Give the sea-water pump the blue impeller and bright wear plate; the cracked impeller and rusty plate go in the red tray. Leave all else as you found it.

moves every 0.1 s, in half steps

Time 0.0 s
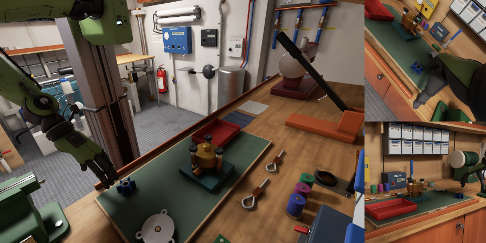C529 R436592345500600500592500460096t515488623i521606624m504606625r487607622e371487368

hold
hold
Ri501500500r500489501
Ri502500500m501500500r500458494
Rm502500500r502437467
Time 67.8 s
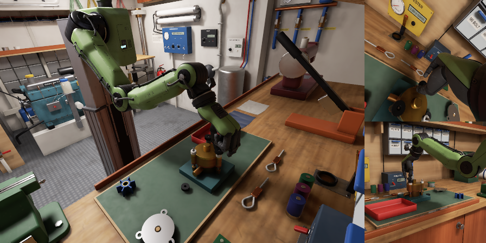C529 R525581351498600498568500427020t521520625i516566625m506543574r490540565e448558402

R453500514499506499500t496517497i501492498
R494502546500490500500t499511498i501494499m500500497r500500497
R536500552501480501500t499505499i500496499m500500497r500500497
R558500525501484501500t499492502i500503501m500500502r500500504
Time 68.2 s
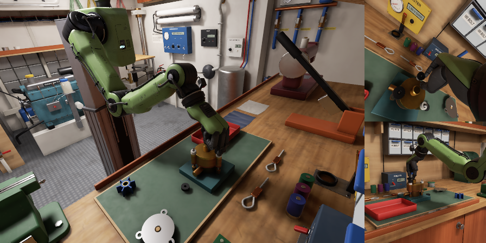C529 R520581353498600497569499428005t516536622i515568625m506543570r490540562e445562404

R555502496m500499504
R511498464500508500500t499492502i500499500m500499503
R464498451500518500500t500497501m500500502
R441500476499516499500m500501501
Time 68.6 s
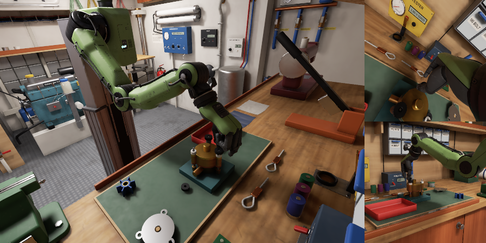C529 R527581352498600498570500428014t522526625i515567625m507542573r490540566e449558402

R447502511
R492502544500492500500t495505499m500501501
R536498552501480501500t499502499
R559498524501482501500
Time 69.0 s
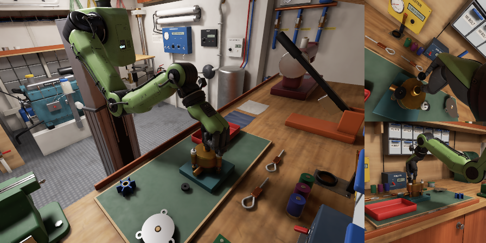C529 R521581355498600498570500429013t510530623i514574626m507543574r490540566e445562404

R552502490501494501500t506497501
R509498457500510500500i501496500
R463498448499520499500t500499500i500499500
R442500477499516499500
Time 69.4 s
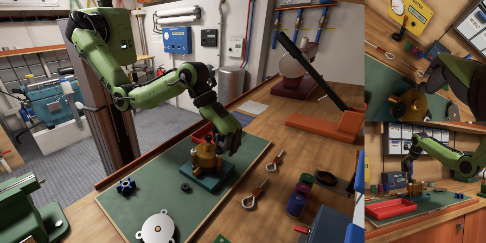C529 R526581351498600499568500427018t525521625i515566625m507543574r490540566e449558402

R450502514t490506499
R494502546500490500500t495506499
R536500552499480501500t499502500
R558500523501482501500
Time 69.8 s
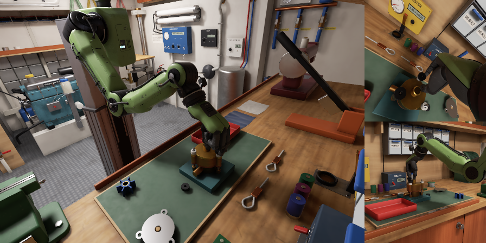C529 R522581355499600498571499429013t512530623i514573626m507543574r490540566e445562404

R550502489501494501500t504497501
R508496456500510500500
R461498448499520499500
R442500477499516499500t496501500
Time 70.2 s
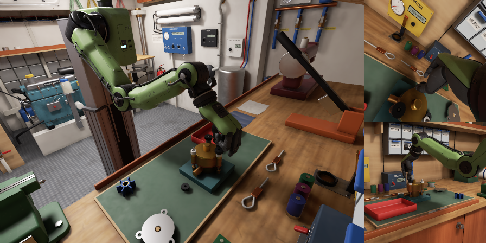C529 R526581351498600499568500427019t525521625i515567625m507543574r490540566e449558402

R451502515t493506499
R495502544500490500500t495505499
R536500552499480501500t498502499
R556500524501482501500
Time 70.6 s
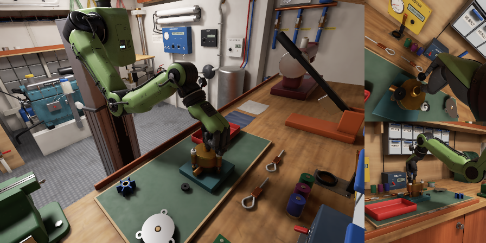C529 R522581355499600498571499429014t513529624i514573626m507543574r490540566e445562404

R549502488501494501500t503497501
R508496456500510500500
R464498448499520499500
R444500479499516499500t495503499
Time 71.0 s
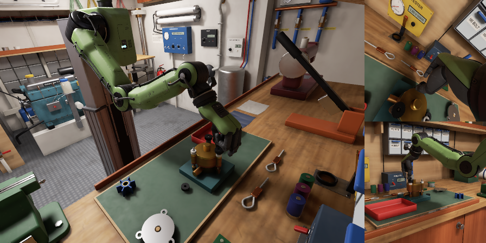C529 R526581351498600499568500427020t524520625i515567625m507543574r490540566e449558401

R451502515
R494502546500490500500t496506499
R534500552499480501500t500501500
R535500521501488501500
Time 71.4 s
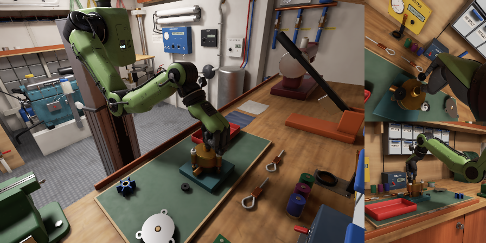C529 R522581355499600498571499429014t513530624i514573626m507543574r490540566e445562404

R514502488501502501500t503497501
R497498476500506500500i501493499
Ri501497499
Ri500499500
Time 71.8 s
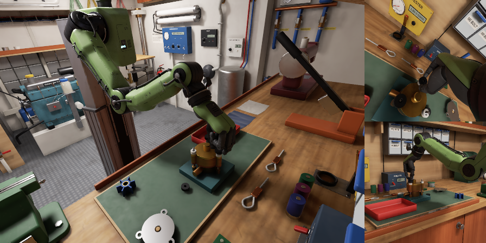C529 R524581353498600498570500428013t515527625i515565625m507543574r490540566e447560403

Ri500501500
hold
hold
R521500500500496500500
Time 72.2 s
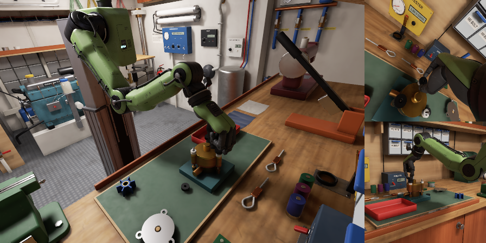C529 R524581353498600498570500428013t515527625i515566625m507543574r490540566e447560403

R535500497500492500500
R510498480500502500500
R471500463499516499500t500506499
R450500481499516499500t498509498
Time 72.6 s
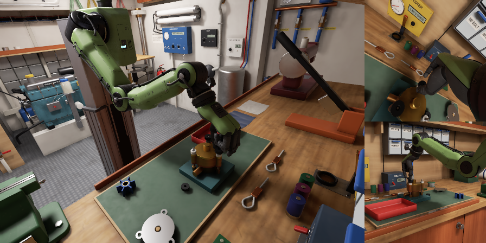C529 R525581351498600498568500427021t520519626i515566625m507543574r490540566e448558401

R453500514500506500500t495512498
R494502546500490500500t498506499
R536500552500480500500t499500500
R555498523501484501500t500498500
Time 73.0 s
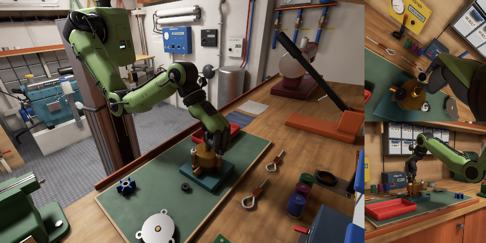C529 R521581354499600498569499428012t514530624i514572626m507543574r490540566e446562404

R547500483501494501500t501497501i501492500
R505498453500510500500i500497500
R464500448499520499500i500499500
R444500479499516499500t495503499
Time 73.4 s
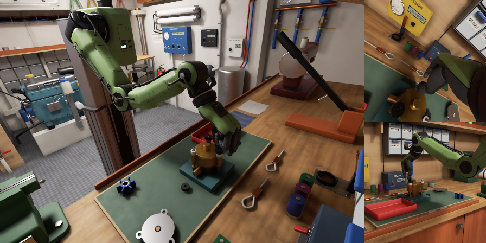C529 R525581351498600499568500427020t524519626i515566626m507543574r490540566e449558401

R452502514t494508499
R495504544500490500500t497505499
R536500552499480501500
R555498523501484501500t500499500
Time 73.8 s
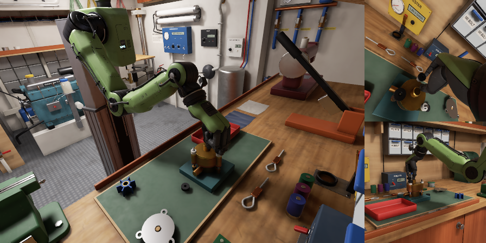C529 R521581354499600498569499428013t514529624i514571626m507543574r490540566e446562404

R547500486501494501500
R506498454500508500500
R464500448499518499500
R444500479499516499500
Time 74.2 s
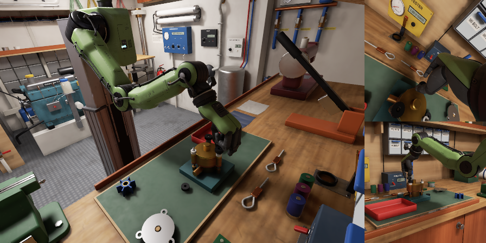C529 R525581351498600498568500427021t523519625i515566626m507543574r490540566e449558401

R452502514t492509499
R495502544500490500500t497506499
R536500552500480503500t499501500
R555498523501484501500i500499500
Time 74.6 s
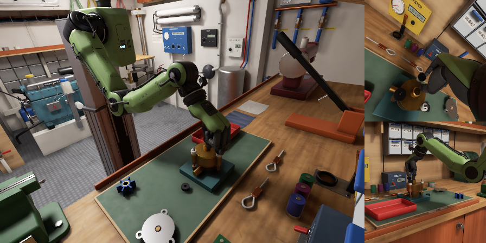C529 R522581355498600498571500429014t514529624i514573626m507543574r490540566e446562404

R546500485i501493499
R505498453499510499500t501499500
R464500448499520499500i500499500
R445502477499516499500t496505499
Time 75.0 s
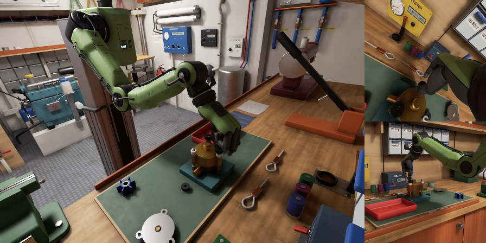C529 R525581351498600498568500427021t522519626i515566626m507543574r490540566e448558401

R454502515t494510499
R495502547500490500500t497505499
R536498552500480503500t499501500
R555498520500484503500
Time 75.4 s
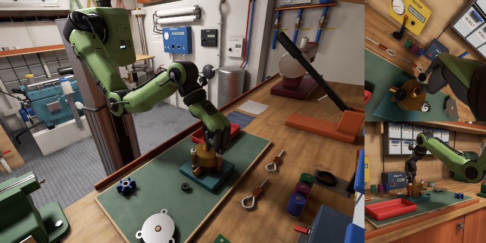C529 R523580356499600498571499429014t514529624i514573627m507543574r490540566e446562404

R546502482
R503500452500510500500i500498499
R464500448500520497500
R444500479499516499500
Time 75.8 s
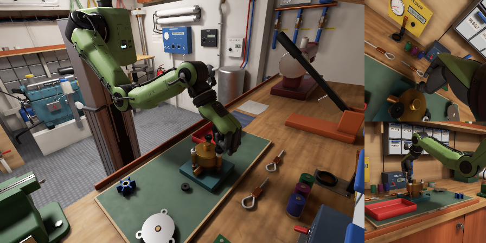C529 R526580351498600499568500427018t528522625i515566625m507543574r490540566e449558402

R448502512t490505499
R489502539500490500500t489507498
R529502548500480500500t497502499
R535498521500488500500t499500500
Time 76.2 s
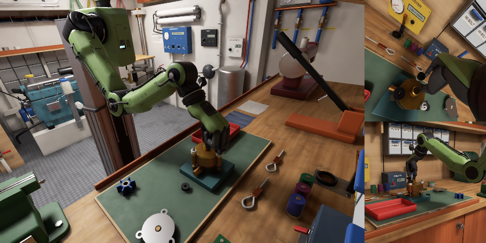C529 R521581355499600498570499429014t513529624i514572626m507543574r490540566e445562404

R518500489501502501500t502498501
R502502480i501494499
R497506489
R496506496i500499500
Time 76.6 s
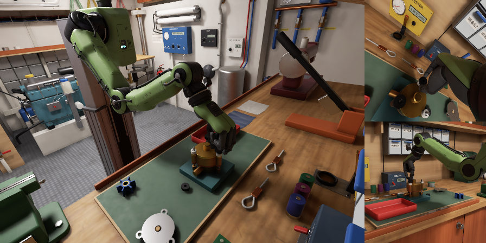C529 R524581354498600498570500428013t515526625i515566625m507543574r490540566e447560403

Ri500501501
hold
hold
hold
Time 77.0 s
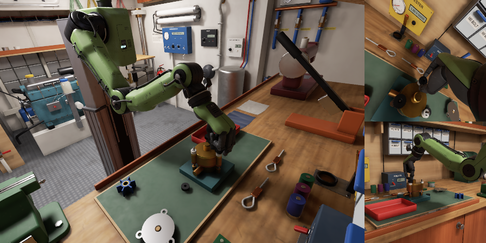C529 R524582353498600498570500428014t515527625i515567626m507543574r490540566e447561403

hold
hold
R500500500
hold
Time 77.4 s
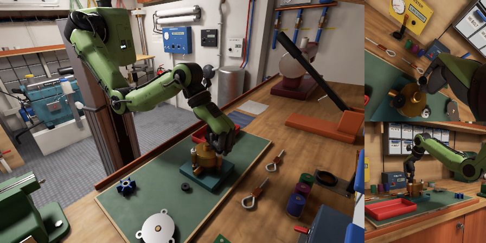C529 R524582353498600498570500428014t515527625i515567626m507543574r490540566e447561403

R499500499
hold
hold
R500500500500500500500t500506500i500493500
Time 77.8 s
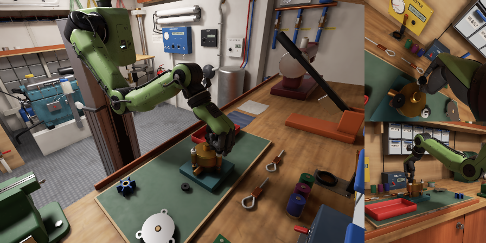C529 R523582353498600498570500428014t515527625i515567626m507543574r490540566e447561403

hold
Rt500501500i501492500
Rt500505498i501494498
Rt501513496i502487495m500500498r500500498
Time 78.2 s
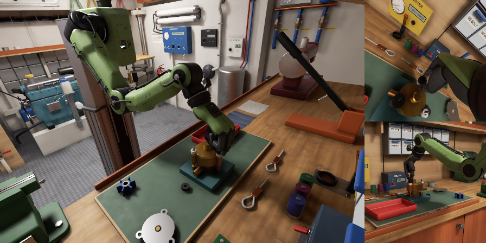C529 R523582353498600498570500428010t515528625i515562627m507543574r490540566e447561403

Rt502521493i503481492m500500497r500500497
Rt502523493i503480492m500500497r500500497
Rt502522493m500500497r500500497
Rm500500497r500500497
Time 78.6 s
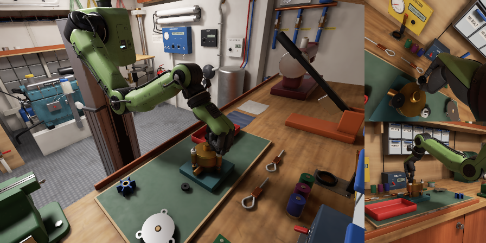C529 R523582353498600498570500428007t515530624i515561625m507544571r490540562e447561403

Rm500500497r500500497
hold
R501498501499498501500m500500497r500501497
R503494503496492504500
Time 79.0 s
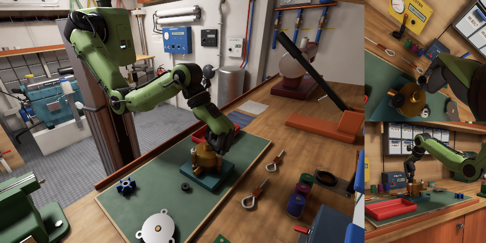C529 R523582353497600498570500429007t515530624i515561625m507544567r490541559e447561403

R503492503492484506500m500500497r500501498
R504492504488476511500
R503492506484470512500i504480493m500501497r500501499
R505492507482468511500
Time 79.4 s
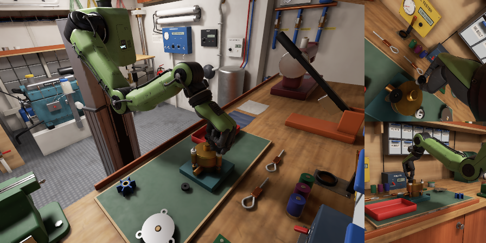C529 R523581353492599489580500441007t515531624i516561625m507544564r490542557e448560403

R502500507482468511500
R500502506482470511500
R499500504486476509500
R499496504493488505500t505519494i501479492r500501499
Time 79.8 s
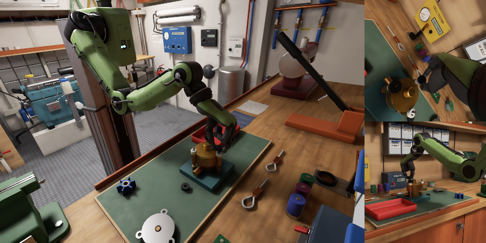C529 R524580353489596475591500459006t513532624i518562626m507545563r490542556e447562405

hold
R499496501
R500498500500500500500
hold
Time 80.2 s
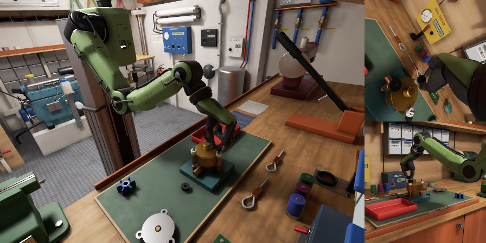C529 R524580353488596474592500460007t516532624i515561626m507545563r490543555e447562405

hold
hold
hold
R501498501
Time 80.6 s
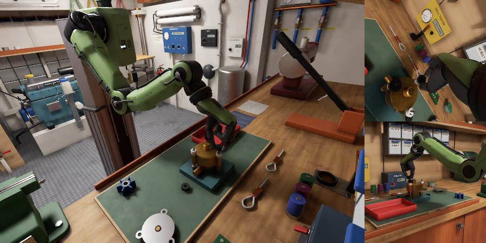C529 R524580353488596474592500460007t517531624i515561626m507545563r490543555e447562405

hold
hold
Rt501519494i504479492
hold
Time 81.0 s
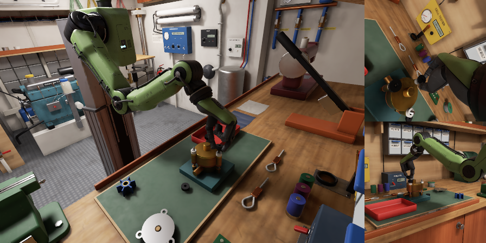C529 R524580353488596474592500460007t517531624i515561626m507545563r490543555e447562405

R500498500
R499486501
R497474497
R483472477500510500500
